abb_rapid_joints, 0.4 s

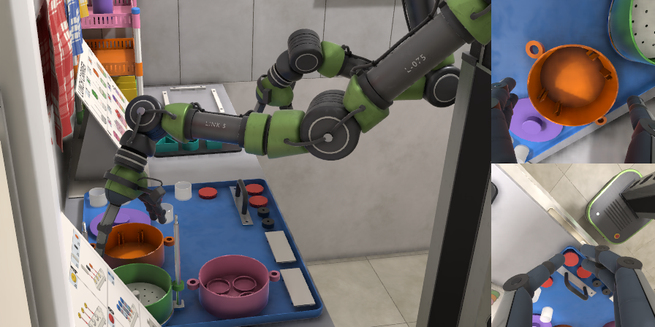R joints -2 -29 141 -26 -81 -141, 316 -260 124, 0 0 -100, -76 64 1, 21, tips 0 -20 145, 12 19 146, -12 19 146. L joints -25 35 57 -38 -78 -107, 666 21 65, 0 0 -100, 71 70 0, 126, tips 0 84 140, 12 -82 141, -12 -83 142. Torso joints 661. Base. Camera 660 1103 761, -18 -87 -45, -98 19 2
T_ROB_R: MoveAbsJ [-2.0,-29.4,141.0,-25.8,-80.9,-140.8], vmax, fine, tool0;
T_ROB_R: g_MoveTo 21.4;
T_ROB_R: Set_thumb [0.0,-19.8,145.4];
T_ROB_R: Set_index [11.5,18.6,146.2];
T_ROB_R: Set_middle [-11.5,18.6,146.2];
T_ROB_L: MoveAbsJ [-25.1,35.0,56.5,-38.2,-78.3,-106.7], vmax, fine, tool0;
T_ROB_L: g_MoveTo 126.1;
T_ROB_L: Set_thumb [0.0,83.8,140.4];
T_ROB_L: Set_index [11.5,-82.3,141.4];
T_ROB_L: Set_middle [-11.5,-82.7,141.6];
Set_torso [661.1];
Set_base [0.0,0.0,0.0];

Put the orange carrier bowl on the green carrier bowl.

T_ROB_R: g_MoveTo 21.8;
T_ROB_R: Set_thumb [0.0,-20.1,145.5];
T_ROB_R: Set_index [11.5,19.4,146.1];
T_ROB_R: Set_middle [-11.5,19.4,146.1];
T_ROB_L: MoveAbsJ [-25.1,35.3,52.8,-38.8,-75.5,-104.4], vmax, fine, tool0;
T_ROB_L: Set_thumb [0.0,84.1,140.3];
T_ROB_L: Set_index [11.5,-82.7,141.2];
T_ROB_L: Set_middle [-11.5,-83.0,141.4];
Set_base [-0.2,0.1,0.0];
